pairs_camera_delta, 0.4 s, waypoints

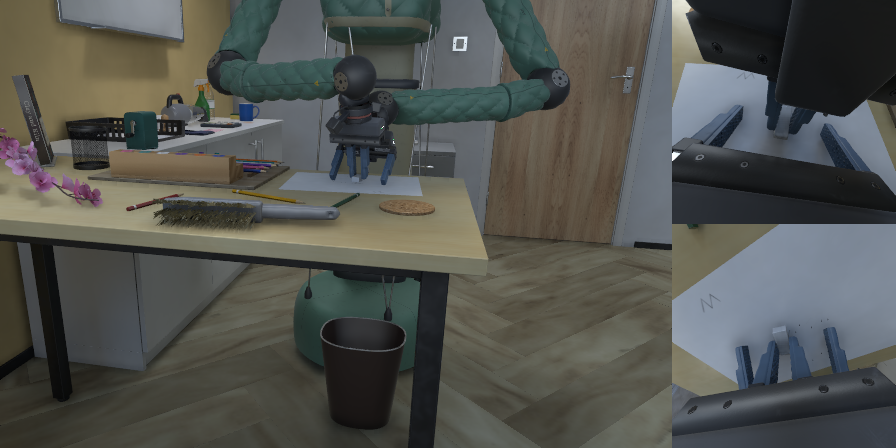R 51 -115 1121, 6 87 48, -94 -12 33, 16. L 50 -108 1127, -28 83 -48, -93 -12 34, 109. Base. Camera 958, 2 -96 -27

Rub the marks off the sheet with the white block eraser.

R: position x=+16 y=+10 z=-3 grip=-16 | L: position x=+1 y=+13 z=+4 rotation rx=+0.9 ry=+0.1 rz=-0.6 grip=+1 | base forward=+0 left=+0 turn_left=+0.0
